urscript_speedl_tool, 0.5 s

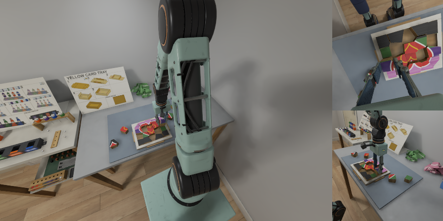R -28 626 451, 0 100 0, -93 0 -36, 43. Base. Camera 705, 0 75 66, 100 0 0

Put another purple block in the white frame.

speedl(in_tool([-0.001, 0.007, 0.021, 0.00, 0.00, 0.02]), a=5)
rq_move(196)
set_base([0.000, 0.000, 0.000])
